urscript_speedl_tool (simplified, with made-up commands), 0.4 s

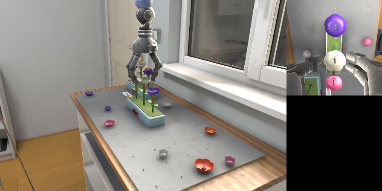R 5 276 968, -1 100 -3, -92 -2 -38, 60, tips 0 -42 176, 15 40 178, -15 41 179. Base. Camera 469, 0 35 94, 100 0 0

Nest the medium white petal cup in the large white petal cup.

speedl(in_tool([-0.001, 0.000, -0.018, 0.00, 0.00, 0.00]), a=5)
rq_move(146)
set_thumb([0.000, 0.000, 0.000])
set_index([0.000, 0.000, 0.000])
set_middle([0.000, 0.000, 0.000])
set_base([0.000, 0.000, 0.000])
